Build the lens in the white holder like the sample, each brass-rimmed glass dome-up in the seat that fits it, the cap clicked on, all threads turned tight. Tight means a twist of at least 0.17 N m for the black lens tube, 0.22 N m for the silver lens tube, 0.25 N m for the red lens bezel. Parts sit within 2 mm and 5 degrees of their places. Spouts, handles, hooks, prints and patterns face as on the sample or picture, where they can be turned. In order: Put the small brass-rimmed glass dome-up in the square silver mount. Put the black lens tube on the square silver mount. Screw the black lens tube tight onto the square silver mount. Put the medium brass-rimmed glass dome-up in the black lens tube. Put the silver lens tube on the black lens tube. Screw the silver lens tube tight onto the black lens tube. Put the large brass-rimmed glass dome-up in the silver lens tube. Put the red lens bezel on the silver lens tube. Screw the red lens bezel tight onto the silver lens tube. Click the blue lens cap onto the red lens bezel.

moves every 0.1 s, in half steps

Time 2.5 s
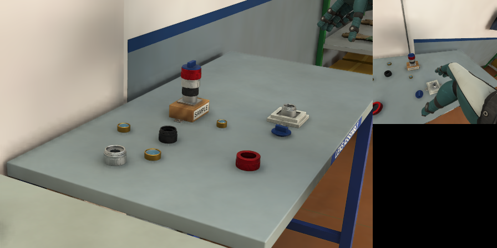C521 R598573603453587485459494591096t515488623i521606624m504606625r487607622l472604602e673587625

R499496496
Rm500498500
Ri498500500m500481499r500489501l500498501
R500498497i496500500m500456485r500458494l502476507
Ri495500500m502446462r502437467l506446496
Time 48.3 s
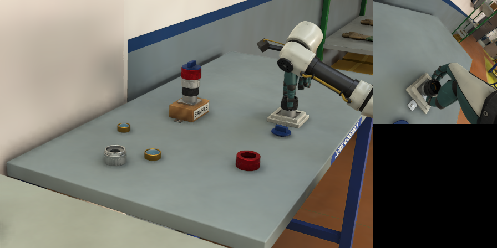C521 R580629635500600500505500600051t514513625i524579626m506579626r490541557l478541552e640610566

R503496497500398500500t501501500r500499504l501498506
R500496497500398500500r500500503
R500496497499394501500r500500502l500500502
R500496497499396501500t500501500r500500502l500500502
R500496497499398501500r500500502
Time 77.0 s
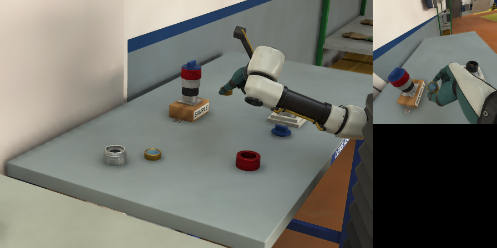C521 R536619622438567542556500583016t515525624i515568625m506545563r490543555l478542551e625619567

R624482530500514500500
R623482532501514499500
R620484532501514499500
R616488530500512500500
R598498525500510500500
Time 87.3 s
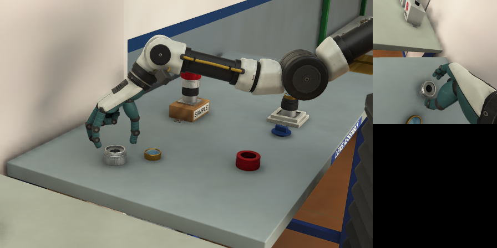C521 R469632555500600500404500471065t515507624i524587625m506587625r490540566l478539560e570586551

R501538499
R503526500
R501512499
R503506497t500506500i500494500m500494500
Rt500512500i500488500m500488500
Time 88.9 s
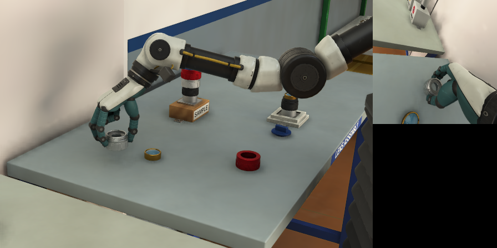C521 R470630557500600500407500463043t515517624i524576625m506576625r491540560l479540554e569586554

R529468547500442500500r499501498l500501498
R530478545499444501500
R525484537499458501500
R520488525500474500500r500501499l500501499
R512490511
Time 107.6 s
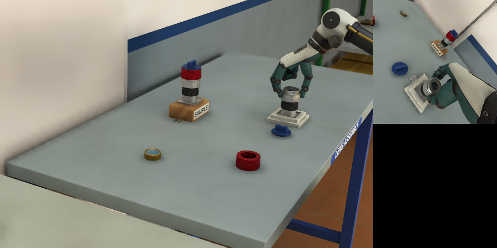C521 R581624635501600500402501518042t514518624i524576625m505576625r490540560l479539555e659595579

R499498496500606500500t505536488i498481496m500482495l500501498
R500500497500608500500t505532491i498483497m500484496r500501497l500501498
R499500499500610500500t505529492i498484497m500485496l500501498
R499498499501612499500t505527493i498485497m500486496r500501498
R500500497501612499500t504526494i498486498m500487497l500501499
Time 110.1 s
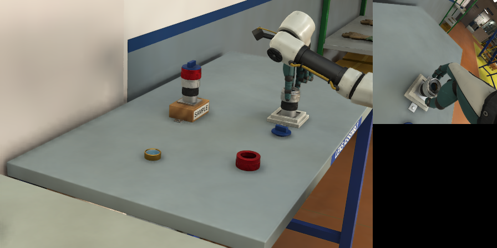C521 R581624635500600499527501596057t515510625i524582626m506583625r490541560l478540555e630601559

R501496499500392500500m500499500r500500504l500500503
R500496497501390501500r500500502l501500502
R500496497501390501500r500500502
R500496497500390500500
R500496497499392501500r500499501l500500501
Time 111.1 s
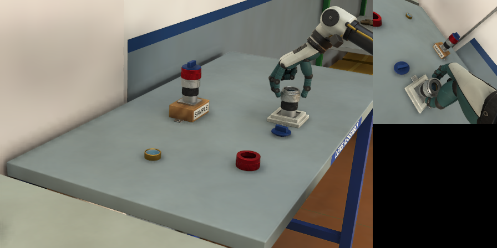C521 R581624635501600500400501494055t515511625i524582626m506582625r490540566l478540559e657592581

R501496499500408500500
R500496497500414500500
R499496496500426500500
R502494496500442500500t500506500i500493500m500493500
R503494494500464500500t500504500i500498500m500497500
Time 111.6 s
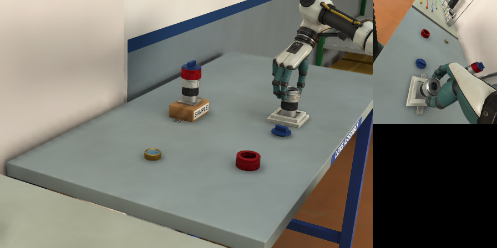C521 R580624636500600500427500431052t515513625i524580626m506580625r490540566l478540559e635576586

R503496494500488500500t501520497i499490499m500490498r500500498l501500498
R503498497501514499500t500499500i500495500m500495500r500500501l501499500
R503500497501536499500t500504500i500497500m500498500r500500501
R503500497501556499500t501523495i499489498m500490497r500500499l500500499
R503500497500570500500t504541487i498482496m499483494r500500497l500500497
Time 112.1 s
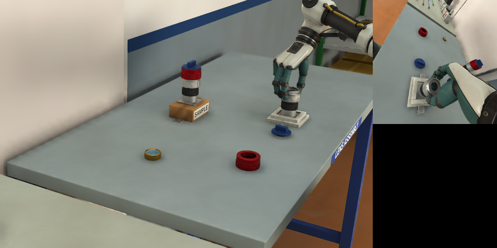C521 R580624635501600500417501444044t514517625i524576626m506576625r490540566l479539559e641581585

R503500497500580500500t506546482i497478494m499479492r500500497
R502498496501588501500i497477494r500500497l501501497
R500498494501596501500t506545482i497475493m500476492r500500497
R499498496501598501500t505543483m500478492r500500497l501501498
R499498496500602500500t504538487i498479495m500480494r500501497l500500498
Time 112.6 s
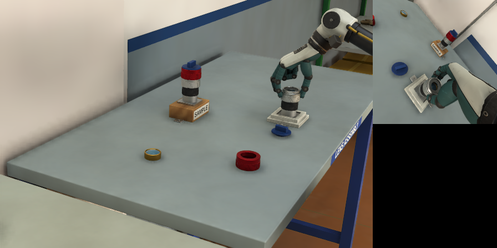C521 R581624635501600500402500518042t515519624i524576625m506575625r490540561l479540554e660595579

R499498496500606500500t504533490i498482496m500483495l500500498
R499498496500610500500t503529492i498484497m500485496r500501497l500500498
R499498496500610500500t503525494i498486498m500487497l500501498
R500498497501610499500t503523495i498487498m501488497r500501498
R500498497501612499500l500501499
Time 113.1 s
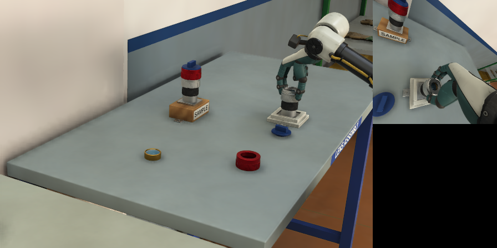C521 R581624635500600499458501591043t515518625i524576626m506575625r490541557l478541551e648605564

R499498496501612499500t503525494m500487497r500502499
R499498496501610499500t504530492i498484497m500485496
R499498499501610499500t504536489i498481496m499482495
R499498499500610500500t505538488i497480495m500481494
R500498497500608500500t505537488m500482494
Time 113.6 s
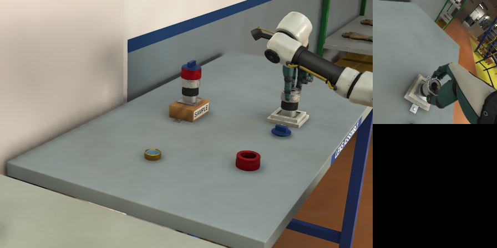C521 R581624635500600500543500590042t515518624i524575626m506575625r490543556l478541551e624597559

R500498497499586499500t505536489i498482496
R500498497500558497500t505535489m500484495
R500498497500530500500t504533490i498483496
R500498497500512500500t504532491i497484496m500485495
Rt504530492i497485497m500486496
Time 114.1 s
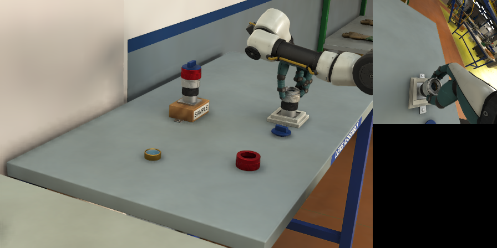C521 R581624635500600500584500554042t515518624i524576625m506575625r490543556l478541551e614585563

hold
hold
R500494497501498501500t502520496i499490498m500491497
R500492497501496501500t500505500i500497500m500498500
R500492497500492500500t500498500i500501500m500501500
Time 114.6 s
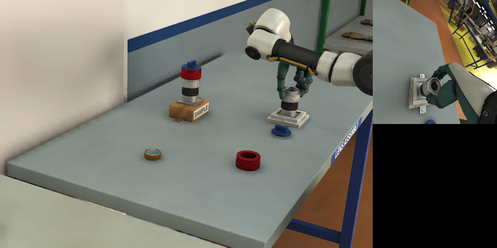C521 R581624635500600500584500555044t515517625i524576625m506575625r490543556l478541551e614586563

R500492497500482500500t500497500i500503500m500503500
R500494497500450500500t500493500i500506500m500506500r500500501l500500501
R500496497500416500500i500506500m501507500r500498504l500499503
R503498497500398500500t500498500i500502500r500499503l501497504
R503496497501394501500m500501500r500498506l501498505
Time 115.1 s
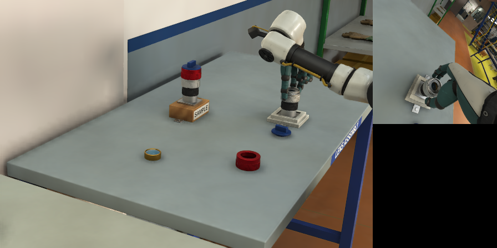C521 R580624635500600499545501589058t515510625i524583626m506584626r490541559l478540554e625598559

R503496497501392501500m500498500
R500496497500392500500t499501500r499500504l500499502
R500496497500390500500r500500502l500500502
R500496497500392500500r500500502
R501496499500390500500r500500502
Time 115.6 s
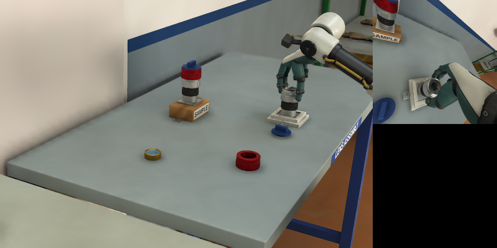C521 R581624635501600500451500587055t515511625i524582626m506582626r490540565l479539558e649605565

R501496499499392501500l500500501
R501496499499394501500
R500496497499396501500
R500494497499400501500
R501494499499400501500
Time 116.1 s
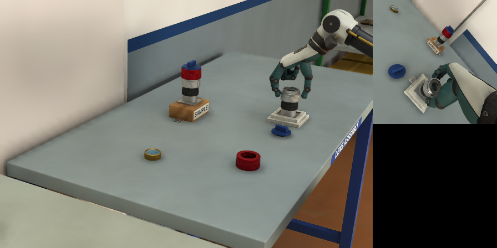C521 R581624635501600501401501512055t515511625i524582626m506582626r490541566l478539559e659594579

R500494500499404501500
R500496500499410501500
R500496497500416500500
R500496497500426500500
R502494496500442500500t500506500i500493500m500495500
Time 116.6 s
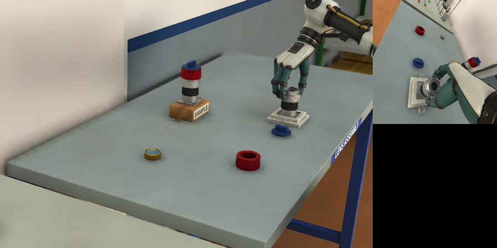C521 R580624636500600500421500439055t515511625i524582626m506582626r490541566l478539559e639579586

R502494493500466500500t500511500i500489500
R503496494i500495500m500494500
R503502497501514499500t500498500m500494500
R503506497501536499500t501509498i499493499m500495499
R503506497501556499500t502528493i498484497m499488496r500500497l501501498
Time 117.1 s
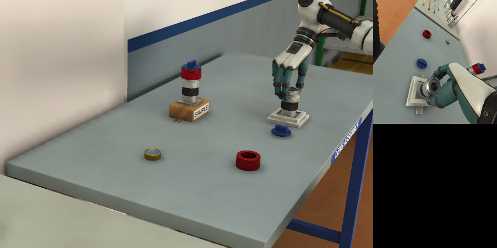C521 R580624635500600500424500435046t514515625i524576626m507576626r490541566l478539559e637578586

R503502497500570500500t505545484i497478494m499481493
R503502497500578500500t505547482i497476493m499479492r500500497l501501497
R502500496500588500500t506546482i497474493m500477492r500500497
R502500496500596500500t506544483i497475493m500478492r500500497l500500498
R502502496501602501500t506541485i497477494m500480493r500500497l500500498
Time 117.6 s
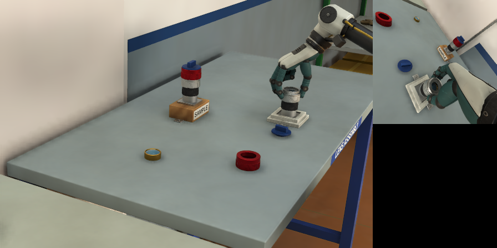C521 R581625635501600500400501500042t513518624i525575626m506575625r490541561l479540555e657593581

R500502497501604501500t506535489i497480495m500483494r500500497l500501498
R499500496500606500500t505529492i498484496m500486496l500501498
R499500496500612500500t504525494i498485497m500488497r500501497l500501498
R499500496500616500500t504523495i498487497m500489497l500501498
R499500496500616500500t504522495m500490497
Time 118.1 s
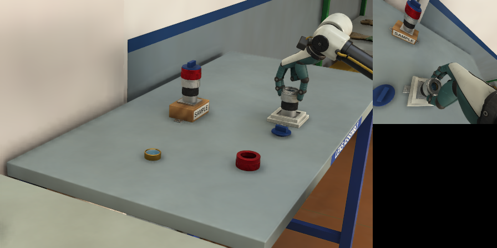C521 R581625635500600500435500576043t514517624i525575625m506575625r490541557l478541552e652604567

R499500496501616499500t504525495i498486498m500489497r499501499
R500500497501616499500t506530492i497484497m499486496
R502500496501596499500t510537489i497481495m499482494r500502499
R502500496501566499500t513536489
R504498496500536497500t517535490
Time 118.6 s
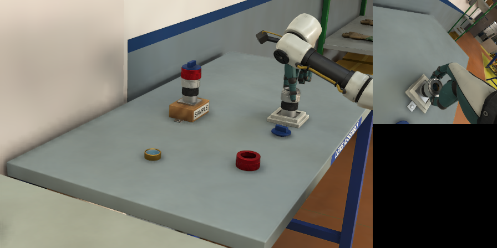C521 R580625636500600500523500597040t503519623i527572625m507576625r490543556l478542551e631602559

R506498495t522533491i495484496
R506498495500508500500t524531492i495486497m498483495
Rt525527494i495487497m498486496
R506498495t524524495i494488497m498487496
Rt515517498i496492498m498491498
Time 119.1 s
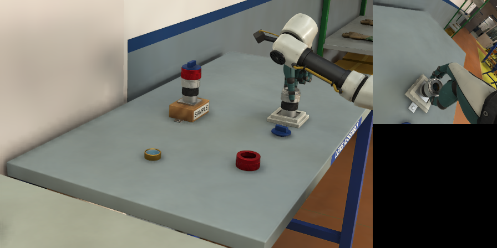C521 R580625635500600500528500596041t505518623i527572625m508577625r490543556l478542551e630601558

Rt503505500i499497500m500497500
R506498495499508499500t498499500i501501500m501501500
Rt499497500i500503500m501503500
Rt500494500i500505500m500505500
R501498499t506490500i499511500m499510500r500499502l500500503
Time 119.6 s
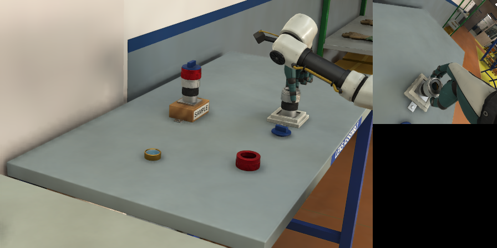C521 R581625635500600500530500595049t503515623i527577625m508580625r490543556l478542551e629601558

Rt508493501i497510500m499505500r500498506l500499504
Rt508497501i497505500m499501500r500498504l501497504
R500494497t505500501i498500500m499498500r500498506l501498504
R500484497t503501500r500499505l500500503
R500472497501498501500t502501500i499499500l500500503
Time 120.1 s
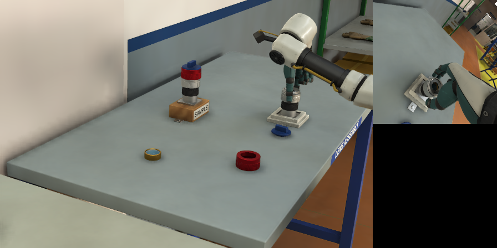C521 R581624635500600500531500595061t513508624i524585625m507585626r490540564l478539557e629600558

R499452496501494504500
R495438491502488509500r500500501
R483438481505472520500
R473454470506458530500
R465468464504452537500
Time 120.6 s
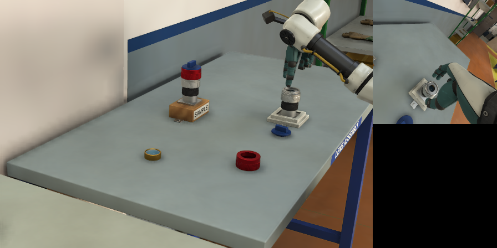C521 R577612632487599501512500599061t514509624i524584625m507585626r490540566l478539559e633602559

R462478464502454536500
R469486471499466525500
R478490479498480515500
R488492489
R496496493500498503500
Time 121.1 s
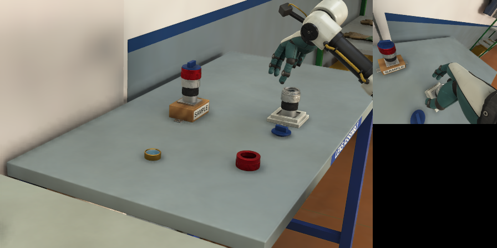C521 R569609626468595495487500599061t514509624i524584625m507585626r490540566l478539559e641606559

hold
hold
R501496499
Rt501500500i500501500m500498499
Rt501495501i498507501m499485494
Rt501487500i495515500m498467477
